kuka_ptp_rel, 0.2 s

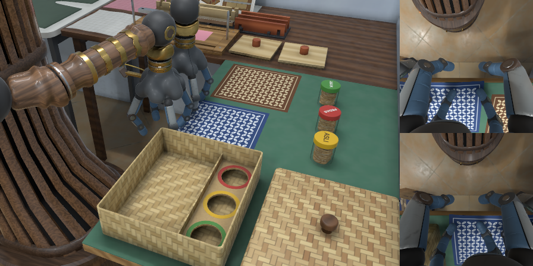R joints 46 37 -104 109 37 -98 24, 476 -34 20, -3 0 -100, 74 67 -2, 86, tips 0 -52 179, 52 0 179, 0 53 179, -58 5 180. L joints 49 58 -117 112 52 -81 26, 485 117 20, -3 0 -100, -67 74 2, 89, tips 0 52 179, 52 0 179, -3 -56 179, -53 -1 179. Torso joints 451. Base. Camera 856 -828 648, -26 76 -60, 95 32 0

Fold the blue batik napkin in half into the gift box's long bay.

R: PTP_REL {A1 0.68, A2 -0.23, A3 -1.09, A4 0.87, A5 -0.43, A6 -0.05, A7 0.46}
R: GRIP(85.3)
R: SET_ring({ring_x 2.6, ring_y -2.4, ring_z -0.9})
L: PTP_REL {A1 0.23, A2 0.52, A3 -0.92, A4 1.00, A5 -0.11, A6 0.34, A7 1.00}
L: GRIP(83.3)
L: SET_middle({middle_x 1.5, middle_y 1.7, middle_z -0.9})
